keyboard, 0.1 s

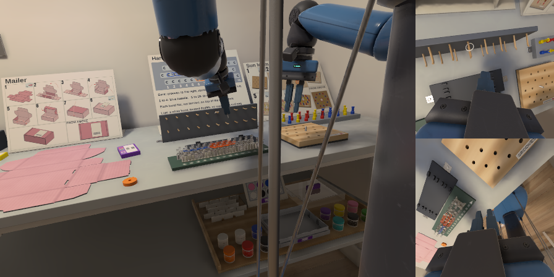R 222 119 636, -12 99 0, 90 11 -41, 12. L 55 140 807, 19 90 39, 98 -16 -11, 0. Base. Camera 250, -2 28 96, 100 8 0

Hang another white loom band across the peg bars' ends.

L> a2 s2 k1 q3 l2
